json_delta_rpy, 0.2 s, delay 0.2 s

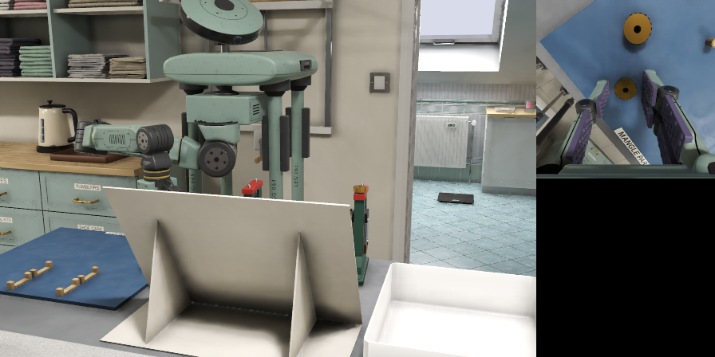R 561 -10 890, 0 0 -100, 89 -47 0, 40. Base. Camera 1814 731 1358, -92 -33 -22, -34 94 -1

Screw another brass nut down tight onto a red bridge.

{"arm": {"grip": 0.19}}
